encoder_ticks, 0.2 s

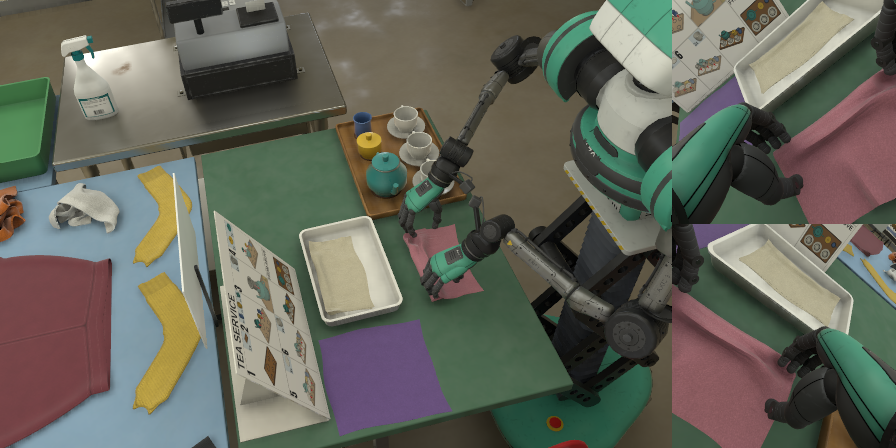R joints 6 60 -39 122 24 -55 54, 380 -202 41, -7 10 -99, 100 8 -6, 43, tips 15 18 124, 21 76 125, 4 75 125, -13 76 121, -28 78 109. L joints 21 20 -58 109 -1 -78 58, 387 -26 44, -4 -8 -100, -100 9 3, 42, tips 15 -18 124, 21 -75 125, 4 -75 125, -13 -76 122, -28 -77 110. Torso joints 343. Base. Camera 759 861 1282, -10 -67 -73, -97 22 -7
2119,2732,1610,3441,2321,1422,2658,43,15,18,124,21,76,125,4,75,125,-13,76,121,-28,78,109,2283,2271,1389,3289,2041,1160,2710,42,15,-18,124,21,-75,125,4,-75,125,-13,-76,122,-28,-77,110,343,0,0,2048

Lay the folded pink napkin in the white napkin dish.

2117,2718,1614,3418,2300,1449,2667,42,15,18,124,21,75,125,4,75,125,-13,76,121,-27,78,109,2281,2273,1393,3274,2025,1195,2720,42,15,-18,124,21,-76,126,4,-76,125,-13,-76,122,-28,-77,110,343,0,0,2048
